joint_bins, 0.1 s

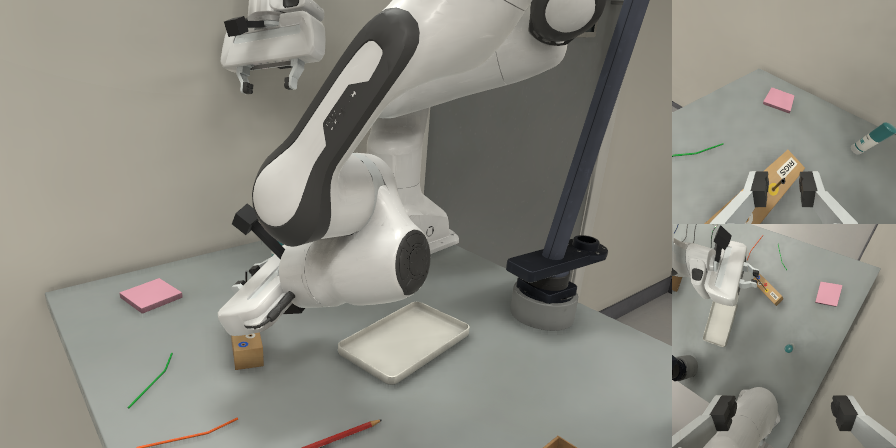R joints -51 -71 23 167 46 88 102, 317 -381 344, 25 34 -91, 52 -84 -17, 80. L joints 49 29 0 123 155 41 -151, 452 -142 109, 37 -85 -38, -84 -48 27, 26. Camera 689 527 476, -45 -81 -37, -87 49 1

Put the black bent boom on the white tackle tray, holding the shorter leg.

128 128 128 128 128 128 128 255 128 128 128 128 128 128 128 0
